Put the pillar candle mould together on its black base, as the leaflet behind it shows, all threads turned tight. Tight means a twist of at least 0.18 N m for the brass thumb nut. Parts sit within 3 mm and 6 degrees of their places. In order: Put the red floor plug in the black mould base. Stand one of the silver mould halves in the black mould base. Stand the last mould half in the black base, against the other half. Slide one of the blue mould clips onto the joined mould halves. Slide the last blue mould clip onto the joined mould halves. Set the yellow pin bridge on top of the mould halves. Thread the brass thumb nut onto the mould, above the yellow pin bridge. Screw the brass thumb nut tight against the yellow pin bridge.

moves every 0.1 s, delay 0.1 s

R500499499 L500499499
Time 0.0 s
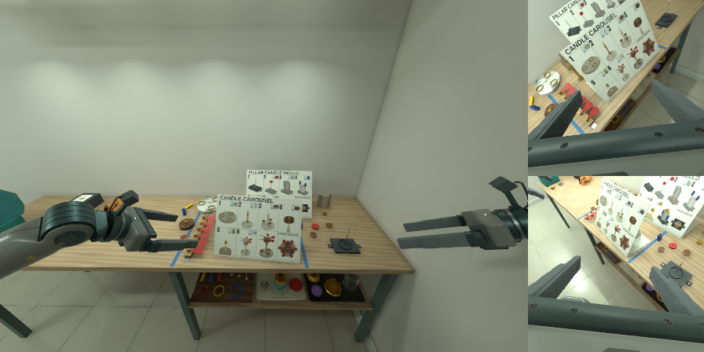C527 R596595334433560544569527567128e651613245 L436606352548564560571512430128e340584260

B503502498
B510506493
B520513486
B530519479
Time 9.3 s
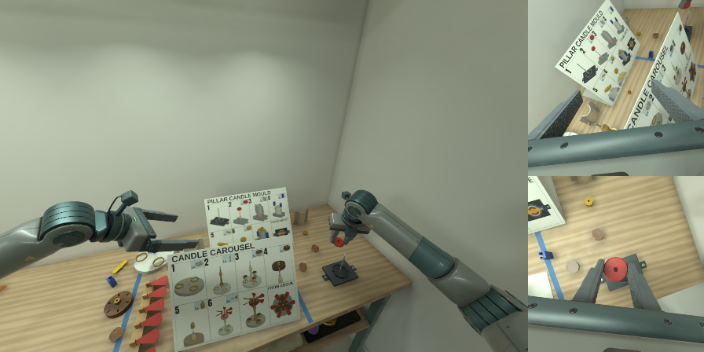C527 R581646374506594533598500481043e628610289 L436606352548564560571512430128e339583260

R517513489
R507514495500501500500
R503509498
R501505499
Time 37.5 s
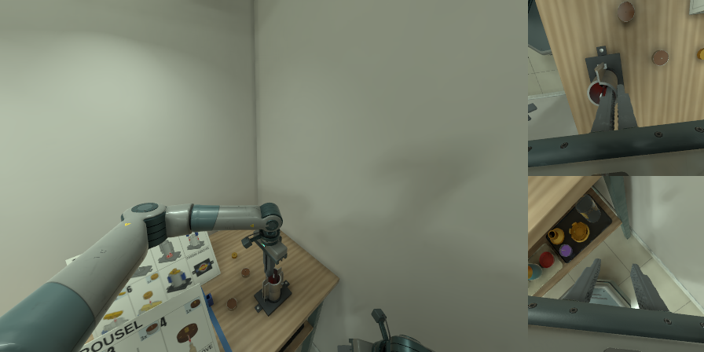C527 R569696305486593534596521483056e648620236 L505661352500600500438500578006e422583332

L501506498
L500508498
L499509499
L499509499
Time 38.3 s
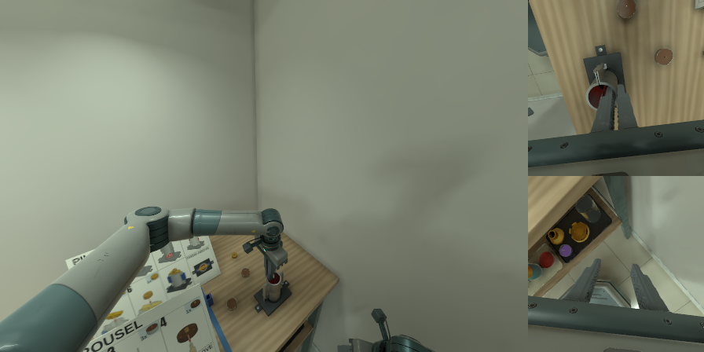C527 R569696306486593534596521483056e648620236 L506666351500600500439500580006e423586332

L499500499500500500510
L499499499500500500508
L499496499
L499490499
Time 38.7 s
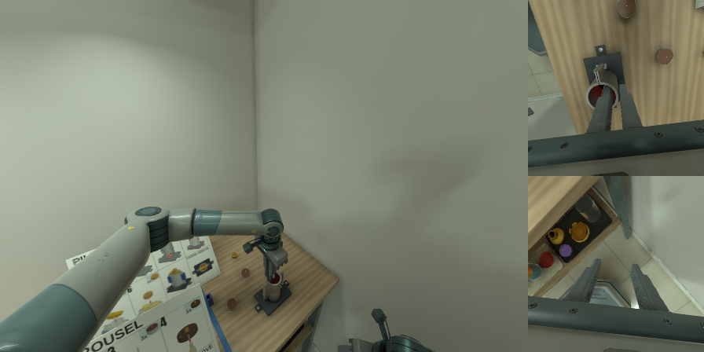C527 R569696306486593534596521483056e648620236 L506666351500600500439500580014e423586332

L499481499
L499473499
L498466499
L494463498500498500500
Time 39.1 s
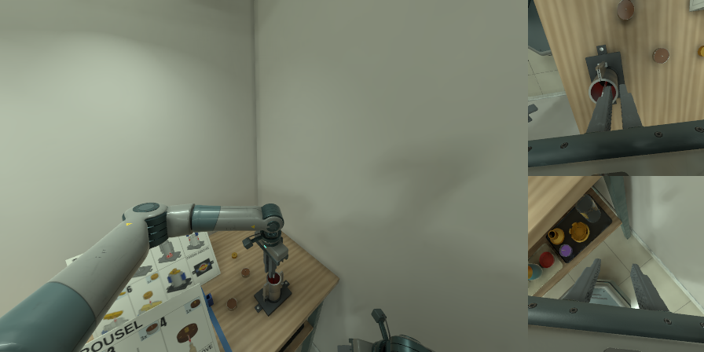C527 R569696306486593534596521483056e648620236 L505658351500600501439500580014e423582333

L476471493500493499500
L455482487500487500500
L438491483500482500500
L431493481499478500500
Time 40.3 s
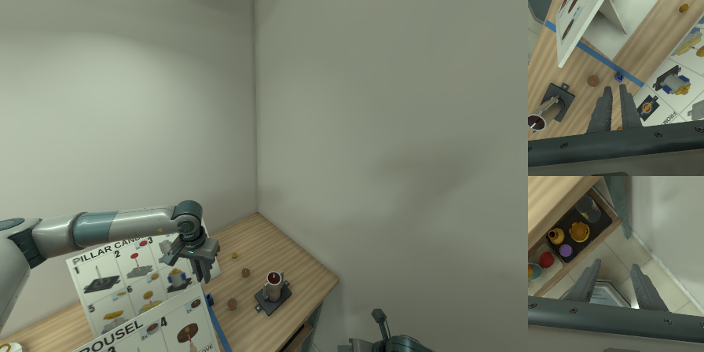C527 R569696306486593534596521483056e649620236 L444647335501600501400501507014e364576303

L429498478499463500500
L430498478500463500500
L430499476501462500500e458486434
L430499475501461500500
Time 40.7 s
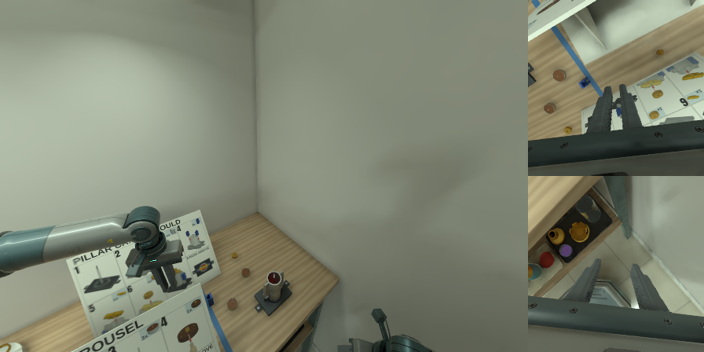C527 R569696306486593534596521483056e649620236 L419647328501600501407501463014e347572281

L431499475502460500500
L431500474502460499500
L432501474503460499500
L431502473503460498503
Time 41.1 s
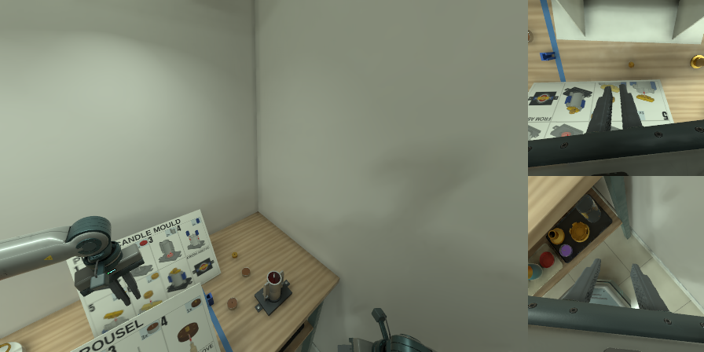C527 R569696306486593534596521483056e649620237 L394647320501600504436504423014e336567255

L432503471503460498500
L433503470504460497504
L434504469504460497500
L435504468504460496503
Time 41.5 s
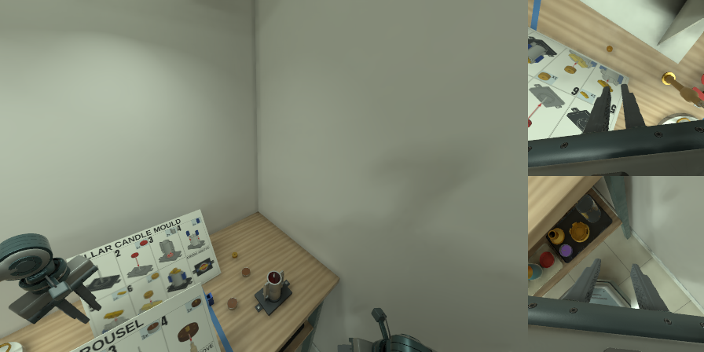C527 R569696306486593534596521483056e649620237 L374648311502600509474509404020e333562236

L435505466504460496500e505485441
L436506465504461495504e507488443
L437508463504462495500e509491448
L438509462504463494503e510491453
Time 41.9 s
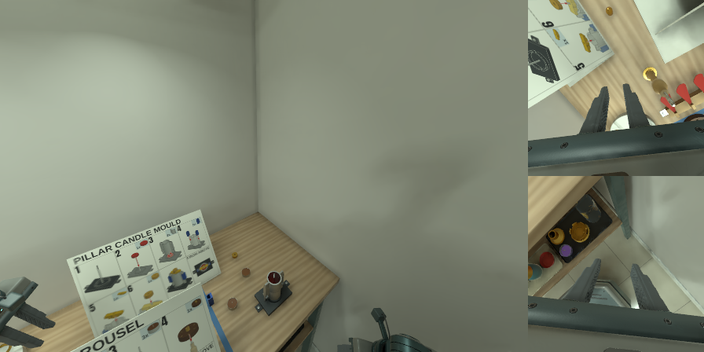C527 R569697306486593534596521483056e649621237 L348652298502599515528513405027e335556209

L440510460504463494500e511493459
L441510459504464494503e512494460
L442511457503466494500e512497464
L443511455503467494503e511502469
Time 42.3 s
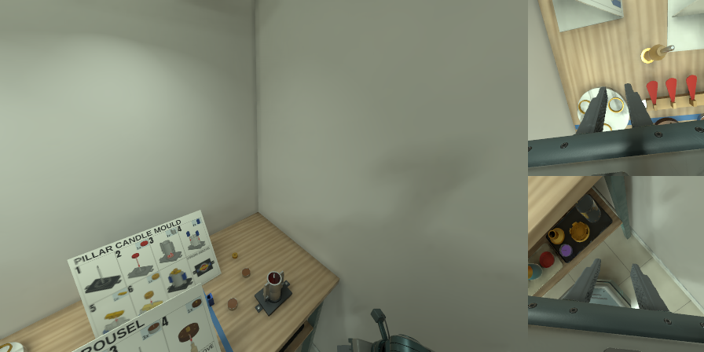C527 R569697306486593534596521483056e649620237 L329655286503598519563513423033e338554198

L445512454503468493500e510504473
L446514453503470493500e509508476
L448516451503472493500e508512479
L450517451503473494504e507515482
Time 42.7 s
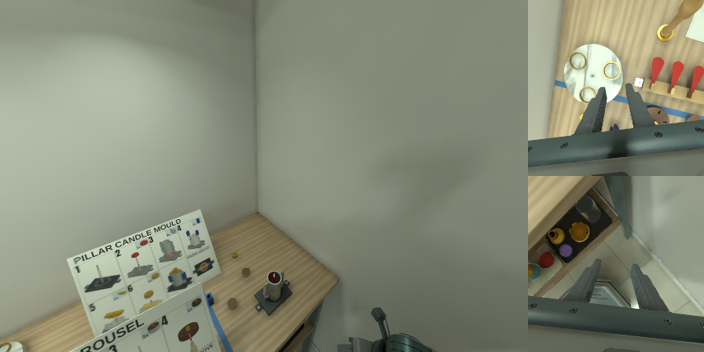C527 R569696306486593534596521483056e649620237 L307660269504597524590508457036e342556187

L453518449503475494500e507518483
L457517450502478495500e506519486
L464515456501482496500
L473513464501487497500
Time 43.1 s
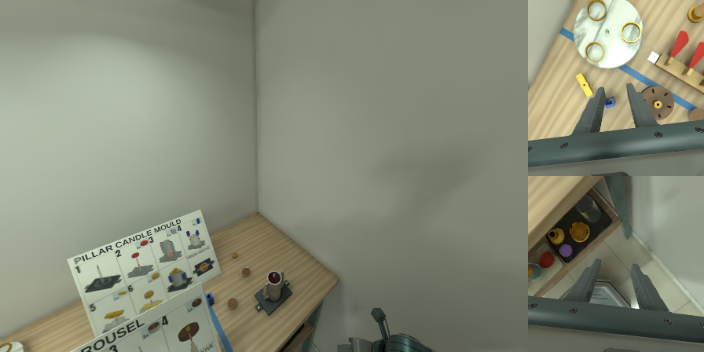C527 R569696306486593534596521483056e649620237 L293666254504596528598502481040e344561182

L483509477501492498500
L491505486500495499500
hold
hold
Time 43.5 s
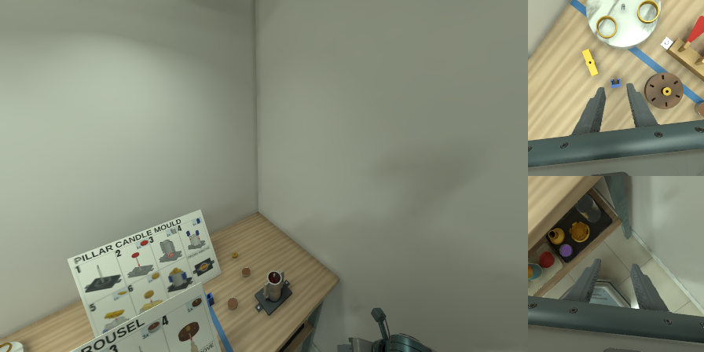C527 R570696306486593534596521483056e649620237 L287669246503596529600499491040e345566181

hold
hold
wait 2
L503499500
hold
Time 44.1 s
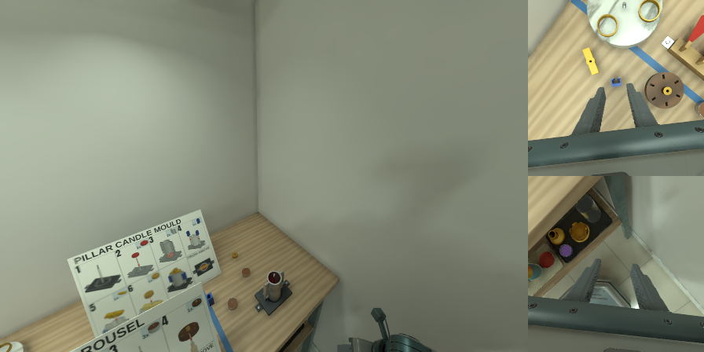C527 R569696306486593534596521483056e649620237 L287670246503596529600499492040e345565181

hold
L501498499
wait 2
L501502500
L501507502
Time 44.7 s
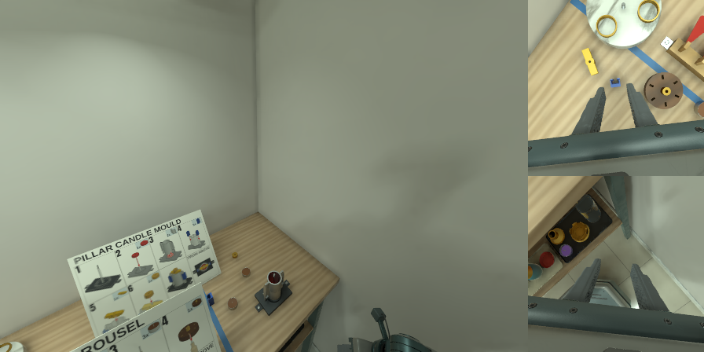C527 R569696306486593534596521483056e649620237 L287669246503596529600499492040e345565181

L501515505
L501521508501501501500
L501524508
L501522507
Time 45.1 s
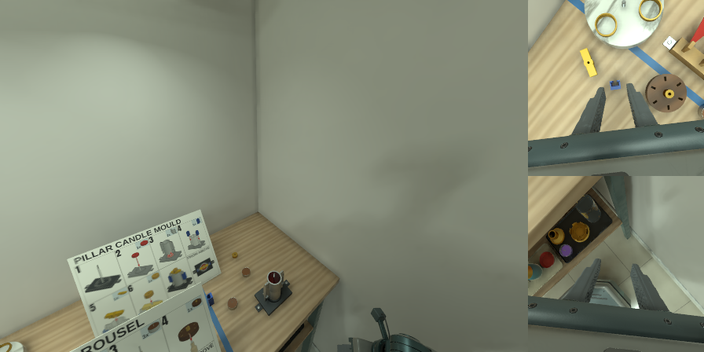C527 R569696306486593534596521483056e649620237 L287675248503596529600500491040e344569184

L501517505
L501511504
hold
hold
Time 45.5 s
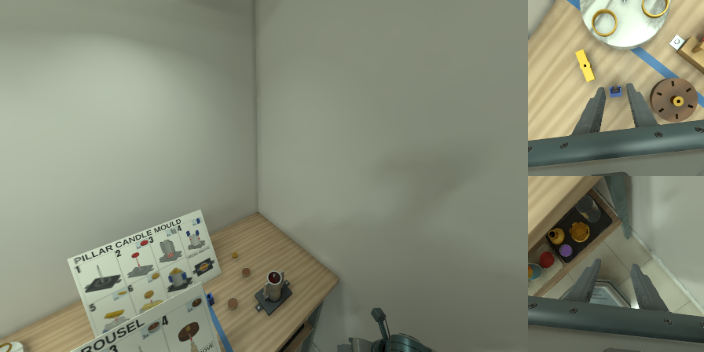C527 R570696306486593534596521483056e649620237 L287681250503595530600500491040e343572186

L501499499
hold
hold
L501499499500500500460
hold
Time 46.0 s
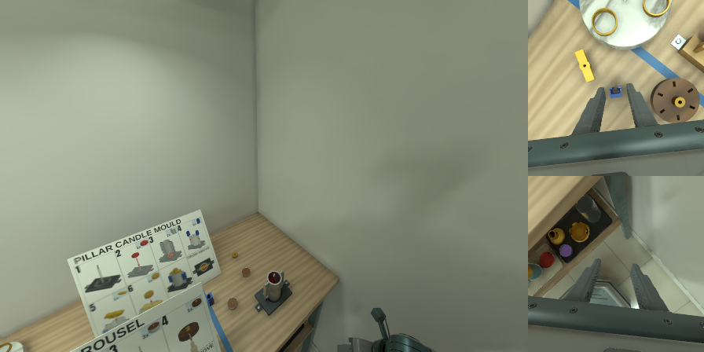C527 R569696306486593534596521483056e649620237 L287682250503596530600500491040e343572186

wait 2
L501497500
L501494500e501499498
L503489502e501494497
L508484507e501489496
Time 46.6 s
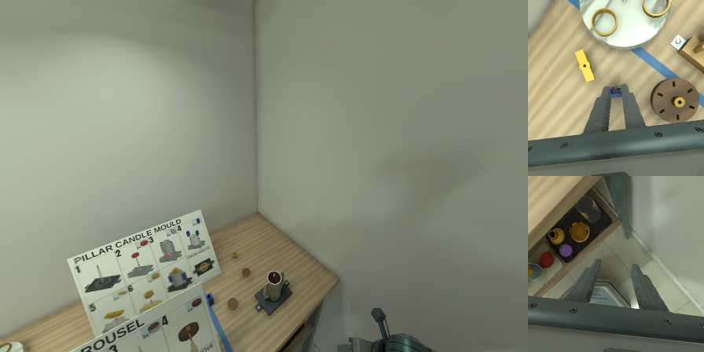C527 R570696306486593534596521483056e649620237 L287681250503596529600500491020e343572186

L519479517499502500500e499482499
L532474530499504499500e499477500
L543471540499505499500
L549471544499506498500
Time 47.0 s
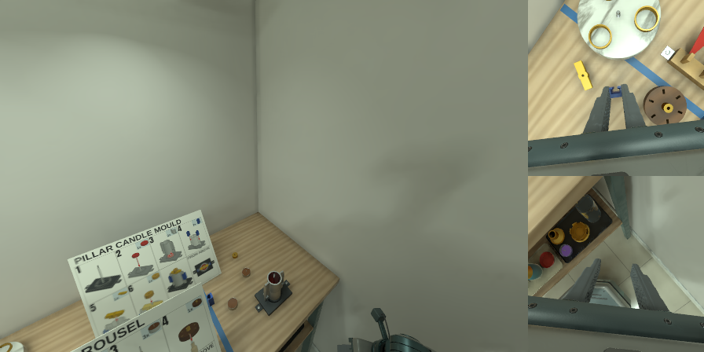C527 R570696307486593534596521483056e649621237 L294674257503596528599500488020e343564186

L553471545499507498500
L554473544499507497500e495481514
L556474544499508497500e495487514
L557476543499508497500e494491517
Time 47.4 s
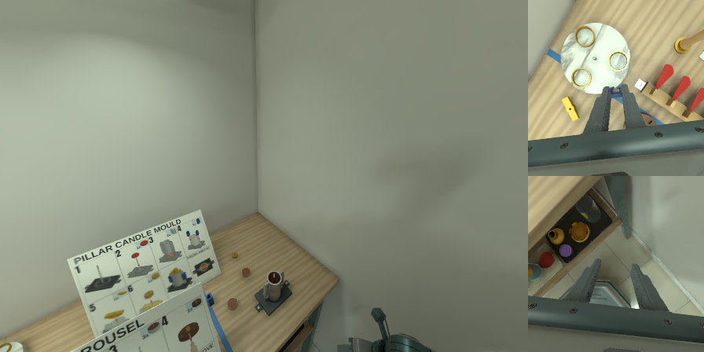C527 R569696306486593534596521483056e649621237 L312664272507596526598498481020e341556190

L558477542499509497500e493494520
L560478540499509497500e492498524
L560479540499509497500e492500524
L561480538499509497500e492502526
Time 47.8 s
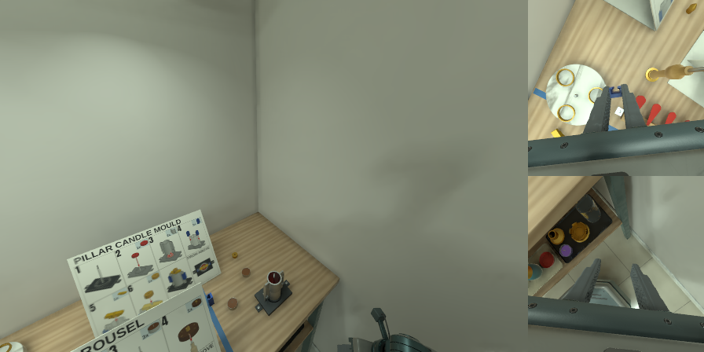C527 R569696306486593534596521483056e649620237 L330658286512596524596495472020e339554195

L562481537499509497500e491504531
L564482536500510497500e491505532
Re500498500 L565482536500510498500e491507537
L565485534500510498500e492509541
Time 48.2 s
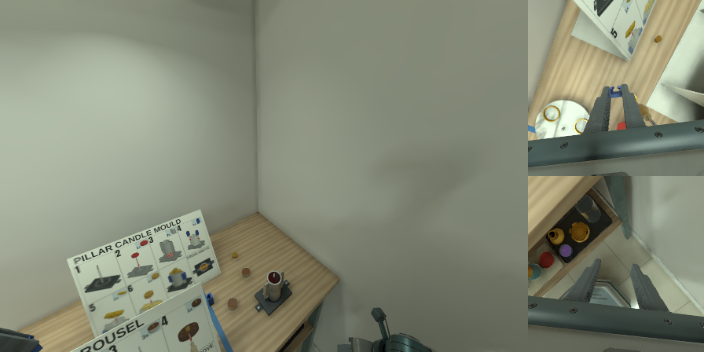C527 R569697306486593534596521483056e649621237 L351651299517596521592492461020e336556206

L566486533500510498500e493512544
L567485532501510498500
L568486530502510499500
L568488528502509500500
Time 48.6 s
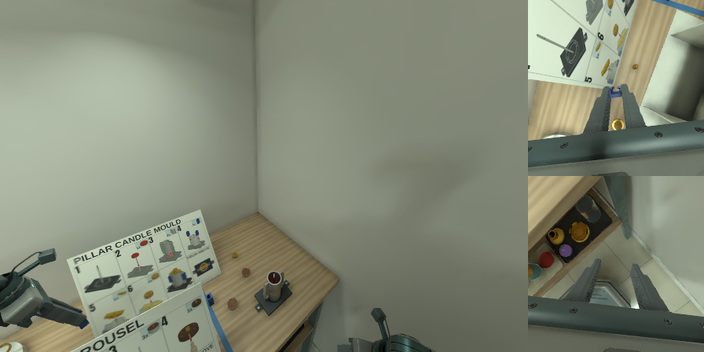C527 R569696306486593534596521483056e649620237 L377645312522596518586490449020e333560225

L568489527502509501500
L569490527502509501500
L569490525502509501500
L570491524503509501500
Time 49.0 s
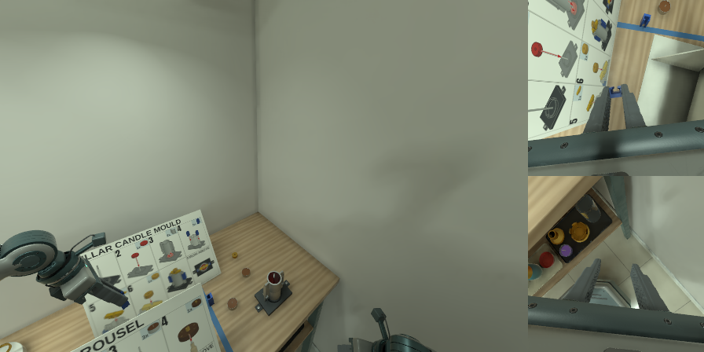C527 R569696306486593534596521483056e649620237 L398642321523596518580492441020e334563241

L571492522503508501500e519513572
L571493520503508501500e525510574
L572494518502508501500e531510576
L572494518502508501500e536510575
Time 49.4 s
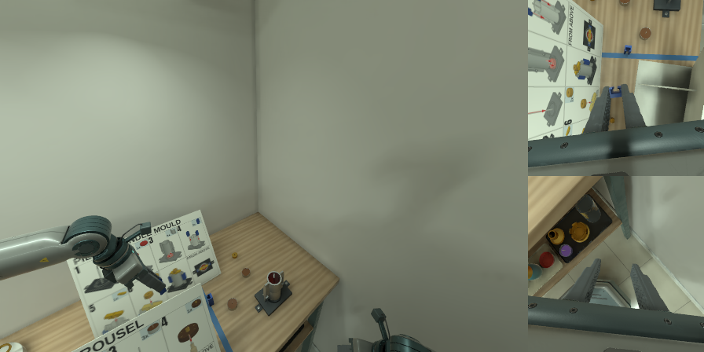C527 R569697306486593534596521483056e649620237 L426640330523596518573496432020e342569272

L572496516502507501500e541509573
L572496515502507501500
L572498512502506501500
L573498511502506501500
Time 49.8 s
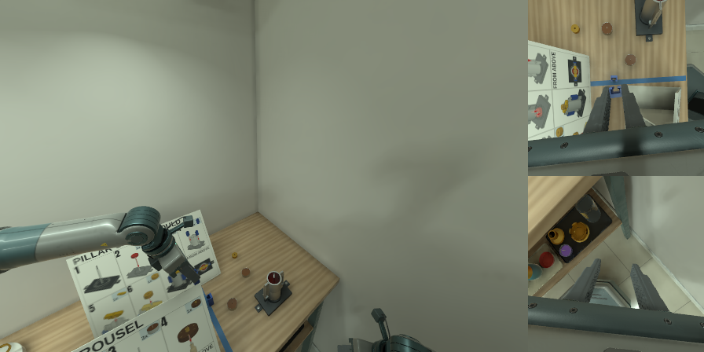C527 R569696306486593534596521483056e649620236 L451639335523596518567498426020e358572297

L574500509502505500500e561508559
L574502508501504500500e563507554
L572506506e566508548
L570509505501501500500e567511542
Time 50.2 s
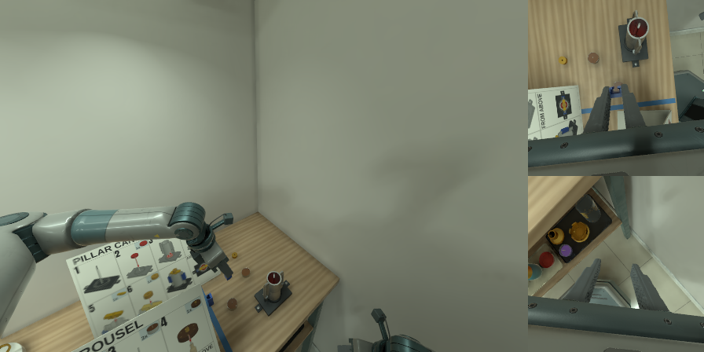C527 R569696306486593534596521483056e649620236 L473639339523596518563500422020e374574313

L562515503
L551519501
L535522499
L520522499
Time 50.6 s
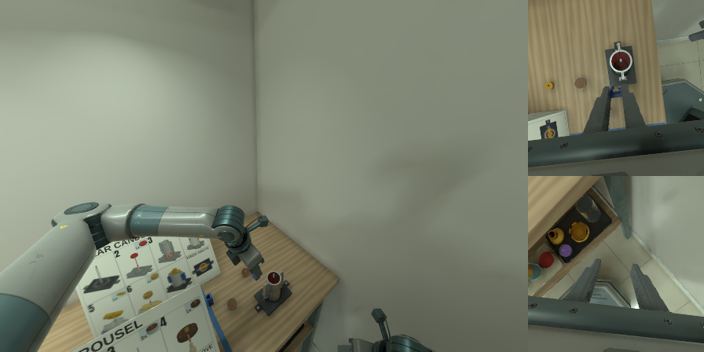C527 R569696306486593534596521483056e648620236 L497645340522596518562500422020e398580326

L508519499
L502514499
L500508499
hold
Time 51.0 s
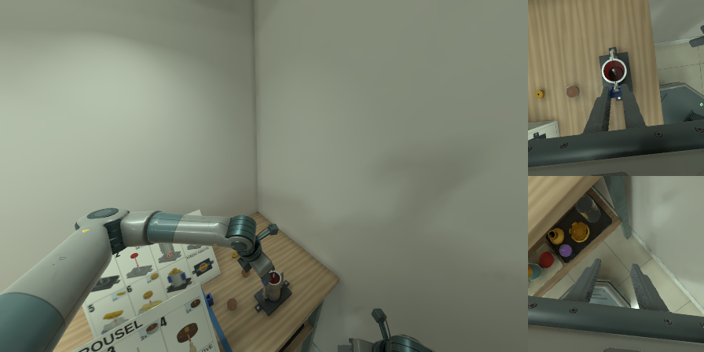C527 R569696306486593534596521483056e649620236 L501651340523596518562500422020e401584326

hold
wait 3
L498499499
L497499499
L497499499
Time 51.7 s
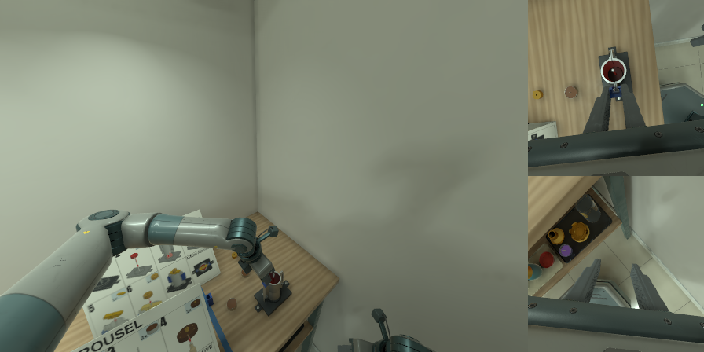C527 R569696306486593534596521483056e648620236 L501652340523596518562500422020e401584326

hold
hold
L498500499
L498502498
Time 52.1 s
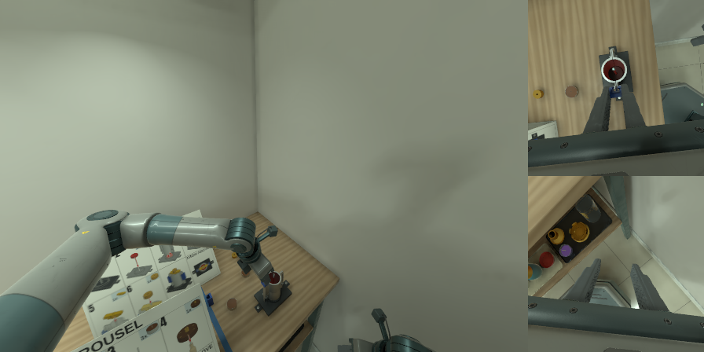C527 R569696306486593534596521483056e648620236 L501652340523596518562500422020e400584326

L497506498500501500500
L498510498
L498515499
L499519499
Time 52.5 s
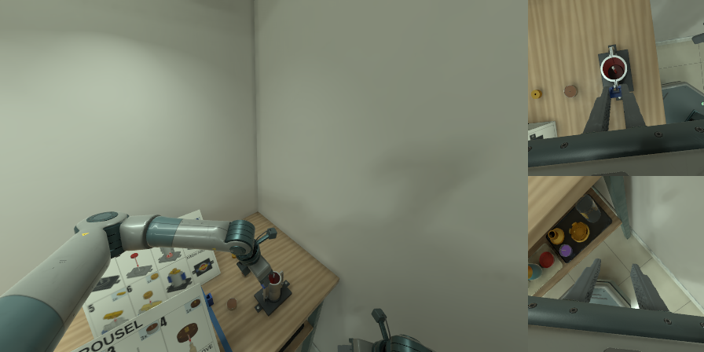C527 R569696306486593534596521483056e648620236 L500655340523596518561500421020e400586326

L499526498e502513497
L499530499
L499529498
L499525499
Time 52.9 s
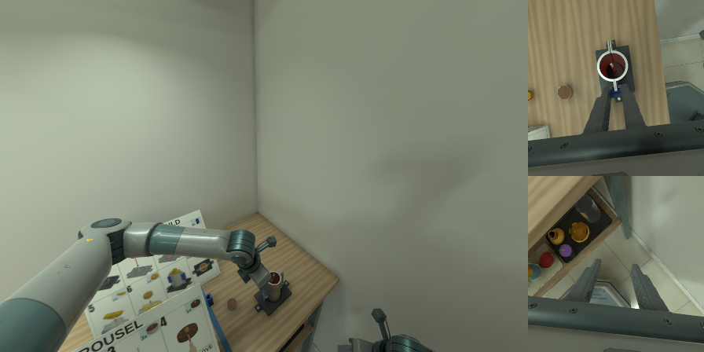C527 R569696306486593534596521483056e648620236 L500665340523596518561500421020e400592324

L499517499
L499510499
L499504499
hold
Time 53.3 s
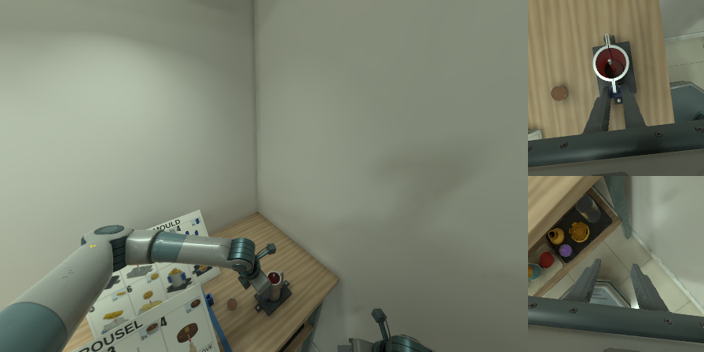C527 R569696306486593534596521483056e648620236 L500670340523596518561500421020e400595323

hold
hold
L499499499500500500512
hold
hold
